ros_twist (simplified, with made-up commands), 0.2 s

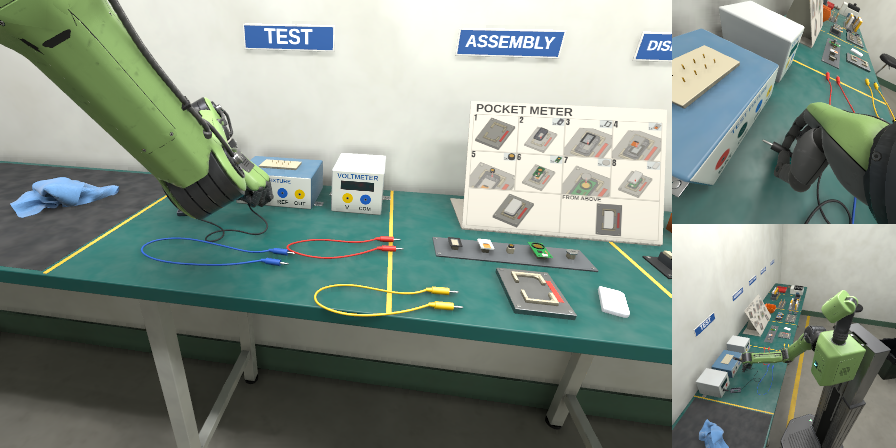R 455 -436 30, 28 5 -96, -50 -85 -19, 0, tips 18 36 106, 19 56 108, 7 45 63, -10 43 56. Base. Camera -341 -323 367, 83 -34 -44, -37 -93 3

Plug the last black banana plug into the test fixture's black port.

twist: {linear: {x: 0.040, y: -0.023, z: 0.000}, angular: {x: 0.04, y: -0.04, z: 0.00}}
gripper: {position: 0.000}
thumb: {thumb_x: 0.000, thumb_y: 0.000, thumb_z: 0.000}
index: {index_x: 0.000, index_y: 0.000, index_z: 0.000}
middle: {middle_x: 0.000, middle_y: 0.000, middle_z: 0.000}
ring: {ring_x: 0.000, ring_y: 0.000, ring_z: 0.000}
cmd_vel: {linear: {x: 0.000, y: 0.000}, angular: {z: 0.00}}
